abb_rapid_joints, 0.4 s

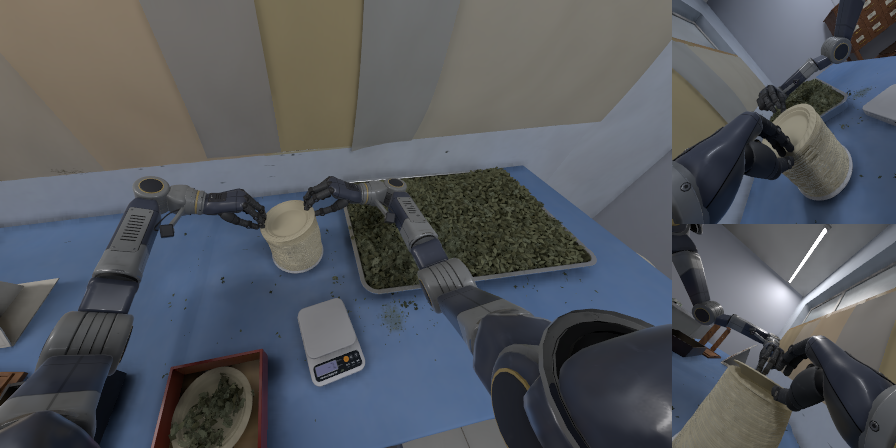R joints 17 53 -27 37 118 -92 -94, 584 -51 939, 0 87 -50, 0 50 87, 22, tips 15 28 125, 24 65 125, 7 65 125, -10 40 66, -21 39 59. L joints 26 61 -44 47 105 -89 -82, 585 100 911, 0 -50 -87, 0 87 -50, 4, tips 15 -37 125, 23 -56 126, 6 -56 125, -10 -40 66, -22 -39 60. Torso joints 522. Base. Head -12 47. Camera 113 -16 1382, 67 -14 -73, -21 -98 0
T_ROB_R: MoveAbsJ [17.1,52.6,-26.5,36.7,118.0,-92.0,-93.7], vmax, fine, tool0;
T_ROB_R: g_MoveTo 22.2;
T_ROB_R: Set_thumb [15.0,28.0,124.6];
T_ROB_R: Set_index [23.8,65.3,125.1];
T_ROB_R: Set_middle [6.5,65.2,125.1];
T_ROB_R: Set_ring [-9.6,40.3,65.8];
T_ROB_R: Set_little [-21.3,38.8,59.5];
T_ROB_L: MoveAbsJ [26.5,60.9,-44.3,46.8,104.5,-88.6,-82.0], vmax, fine, tool0;
T_ROB_L: g_MoveTo 3.7;
T_ROB_L: Set_thumb [14.6,-37.5,124.8];
T_ROB_L: Set_index [23.4,-55.9,125.8];
T_ROB_L: Set_middle [6.4,-56.3,125.3];
T_ROB_L: Set_ring [-9.8,-40.1,66.3];
T_ROB_L: Set_little [-21.6,-39.3,59.9];
Set_torso [521.6];
Set_base [0.0,0.0,0.0];
Set_head [-12.0,46.9];

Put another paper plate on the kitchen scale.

T_ROB_R: MoveAbsJ [14.9,52.1,-23.3,31.3,121.9,-94.7,-97.9], vmax, fine, tool0;
T_ROB_R: g_MoveTo 22.1;
T_ROB_R: Set_thumb [15.2,28.7,124.5];
T_ROB_R: Set_index [23.8,65.4,125.1];
T_ROB_R: Set_middle [6.5,65.2,125.0];
T_ROB_R: Set_ring [-9.6,40.4,65.8];
T_ROB_R: Set_little [-21.0,39.4,59.9];
T_ROB_L: Set_thumb [14.6,-38.3,124.8];
T_ROB_L: Set_middle [6.4,-56.4,125.3];
T_ROB_L: Set_ring [-9.9,-39.4,66.3];
T_ROB_L: Set_little [-21.4,-39.3,59.9];
Set_base [0.1,-0.1,0.0];
